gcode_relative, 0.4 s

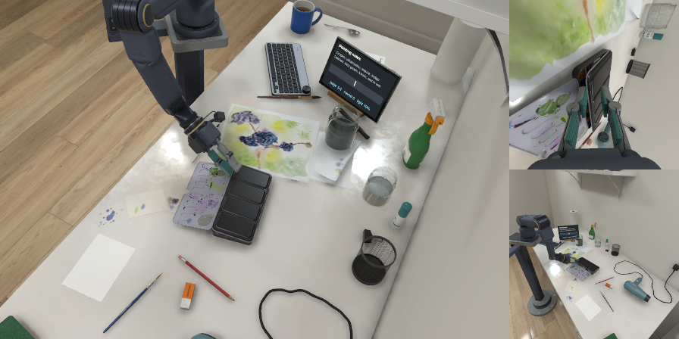R 483 14 796, 63 54 -56, 30 50 81, 22. Camera 1243 -224 1794, -58 23 -78, 28 96 7

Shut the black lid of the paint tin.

G91 G1 X-9.7 Y-16.9 Z2.4 A-0.2 B0.2 C0.0 S22.0
